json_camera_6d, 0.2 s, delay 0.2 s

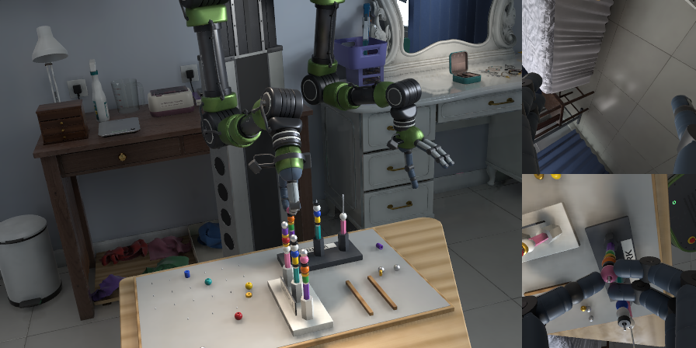R 69 84 1202, 9 93 37, -8 -36 93, 4, tips 0 -12 130, 12 13 130, -12 6 129. L 471 -2 1537, 45 86 -23, -34 40 85, 126, tips 0 75 145, 12 -74 147, -12 -74 147. Base. Camera 670, -9 -93 -37
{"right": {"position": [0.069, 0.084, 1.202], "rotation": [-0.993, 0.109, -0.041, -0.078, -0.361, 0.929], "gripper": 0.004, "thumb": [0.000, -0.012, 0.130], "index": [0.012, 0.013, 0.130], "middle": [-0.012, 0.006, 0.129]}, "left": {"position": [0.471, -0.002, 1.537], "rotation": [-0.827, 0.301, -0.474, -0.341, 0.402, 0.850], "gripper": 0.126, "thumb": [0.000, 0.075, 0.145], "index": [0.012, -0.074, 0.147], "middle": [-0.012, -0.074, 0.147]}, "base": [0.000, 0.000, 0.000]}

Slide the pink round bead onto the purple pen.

{"right": {"position": [0.069, 0.084, 1.202], "rotation": [-0.993, 0.109, -0.041, -0.078, -0.361, 0.929], "gripper": 0.006, "thumb": [0.000, -0.014, 0.130], "index": [0.012, 0.015, 0.130], "middle": [-0.012, 0.008, 0.129]}, "left": {"position": [0.471, -0.002, 1.537], "rotation": [-0.827, 0.302, -0.474, -0.340, 0.402, 0.850], "gripper": 0.126, "thumb": [0.000, 0.075, 0.145], "index": [0.012, -0.074, 0.147], "middle": [-0.012, -0.074, 0.147]}, "base": [0.000, 0.000, 0.000]}
